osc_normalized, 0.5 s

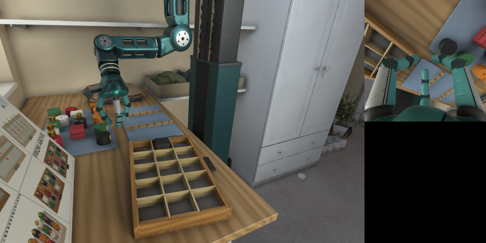R 308 82 873, 0 1 -100, 4 -100 -1, 33, tips 0 -25 152, 20 12 152, -22 13 152. Base. Camera 382 768 1179, -39 -82 -42, -91 42 3

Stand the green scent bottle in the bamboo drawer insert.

[0.488, -0.541, 0.011, 0.001, 0.000, -0.501, 0.58, 0.000, -0.013, 0.007, 0.024, 0.009, 0.012, -0.016, 0.005, 0.014, 0.000, 0.000, 0.000]
